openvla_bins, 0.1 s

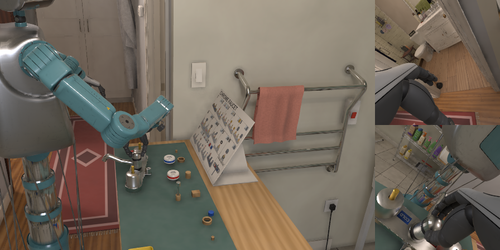R -203 114 1443, -2 92 39, -100 -2 1, 30, tips 15 25 124, 24 69 125, 6 70 125. L -479 -128 1851, -2 92 39, -71 27 -66, 96, tips 15 12 123, 21 -106 124, 4 -106 125. Base. Camera 780, 2 -92 -39

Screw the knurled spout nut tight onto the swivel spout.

128 128 128 127 162 143 40 128 128 128 128 127 128 128 127 128 128 128 128 128 128 128 255 128 128 128 128 128 128 128 128 128 128 128 128
